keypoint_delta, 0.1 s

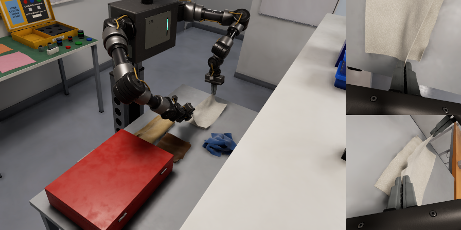R 158 876 1188, 46 53 71, 65 -75 14, 2. L 316 872 1412, 10 99 -7, -82 12 56, 2. Base. Camera 941, 4 60 80, 100 -7 0

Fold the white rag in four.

R497503508493517488497511496 L493511502508499497501499502 B500500500
